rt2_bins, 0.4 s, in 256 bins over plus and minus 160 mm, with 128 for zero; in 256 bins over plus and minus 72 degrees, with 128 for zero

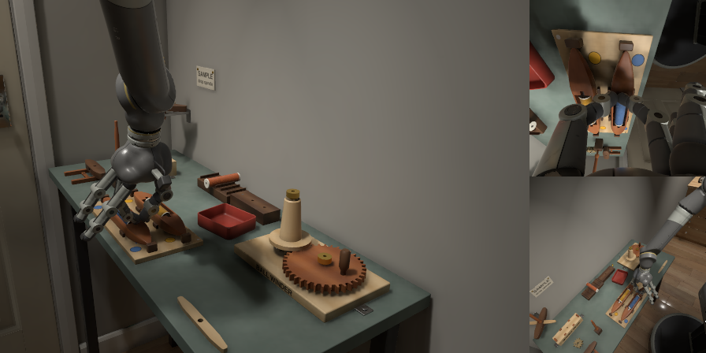R 443 -142 61, 11 23 -97, -90 44 0, 0, tips 0 -12 175, 30 114 166, 0 8 177, -30 110 168. Camera -192 -753 454, 84 43 -34, 46 -89 3

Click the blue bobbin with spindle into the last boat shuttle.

0 131 134 138 128 128 128 255 128 147 118 128 126 129 128 102 111 128 123 131
